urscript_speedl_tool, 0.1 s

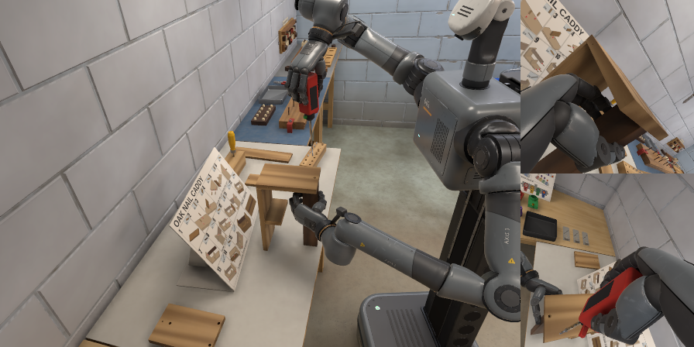R 104 366 886, 3 100 -1, -77 1 -63, 35, tips 17 22 123, 26 74 124, 6 74 125, -15 70 121. L 99 667 840, 25 1 97, 97 0 -25, 41, tips 17 -19 123, 26 -76 125, 6 -77 124, -15 -77 121. Base. Camera 892, -5 57 82, 100 8 0

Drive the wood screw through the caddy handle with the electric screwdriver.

speedl(in_tool([0.100, 0.050, 0.049, -0.19, -0.02, -0.30]), a=5) # right
rq_move(201) # right
set_thumb([0.000, 0.000, 0.000]) # right
set_index([0.000, 0.000, 0.000]) # right
set_middle([0.000, 0.000, 0.000]) # right
set_ring([0.000, 0.000, 0.000]) # right
speedl(in_tool([0.000, 0.000, 0.000, 0.00, 0.00, 0.00]), a=5) # left
rq_move(185) # left
set_thumb([0.000, 0.000, 0.000]) # left
set_index([0.000, 0.000, 0.000]) # left
set_middle([0.000, 0.000, 0.000]) # left
set_ring([0.000, 0.000, 0.000]) # left
set_base([0.000, 0.000, 0.00])
